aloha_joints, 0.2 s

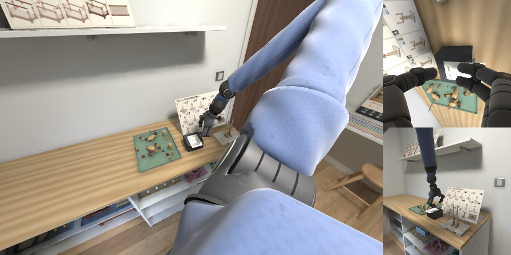R joints 15 125 -59 133 -18 -7 -25, 419 -668 138, 40 -2 -92, -64 71 -29, 36, tips 0 -30 159, 15 28 160, -15 28 160. Torso joints 720. Base. Head -56 40. Camera 98 -80 726, 43 -63 -64, -83 -56 0
[0.270, 2.186, -1.028, 2.319, -0.315, -0.127, -0.431, 0.24, 0.000, -0.030, 0.159, 0.015, 0.028, 0.160, -0.015, 0.028, 0.160, 0.720, 0.000, 0.000, 0.000, -0.981, 0.695]

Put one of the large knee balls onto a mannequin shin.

[0.168, 2.099, -0.795, 2.326, -0.497, -0.150, -0.336, 0.20, 0.000, -0.028, 0.159, 0.015, 0.023, 0.160, -0.015, 0.023, 0.160, 0.720, 0.000, 0.000, 0.000, -0.978, 0.695]
